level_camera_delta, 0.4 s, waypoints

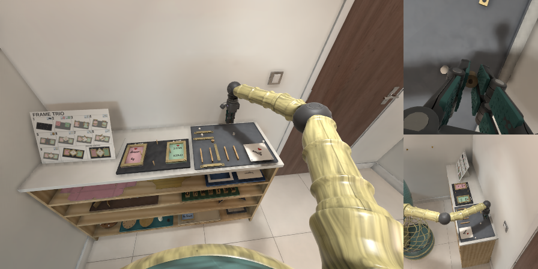R 195 624 890, -1 100 0, -11 0 99, 15. Base. Head -9 40. Camera 721, 0 65 76, 100 0 0

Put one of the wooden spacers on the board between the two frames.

R344493450500500500485 B500500500 E500500
